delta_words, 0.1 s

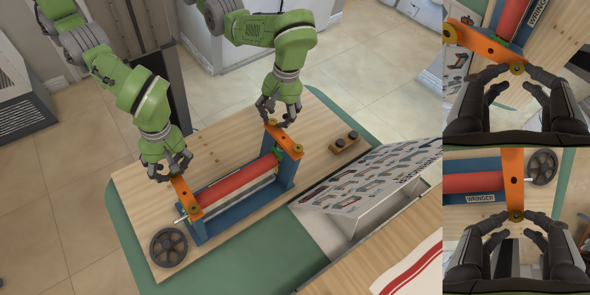R -139 570 318, 0 100 0, -87 0 -49, 23, tips 18 -19 147, 18 20 147, -18 21 147, -18 -20 147. L 135 569 473, 0 100 0, -86 0 51, 24, tips 19 20 147, 18 -20 147, -18 -20 147, -18 20 147. Base. Camera 800, -2 83 55, 100 3 0

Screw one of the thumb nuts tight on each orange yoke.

R left 3 near 3 ccw 15 close 17t500507497i500488496m500488495r500510497 L left 4 down 1 away 2 ccw 15 close 17t500492497i500509497m500509497r500491497 B500500500
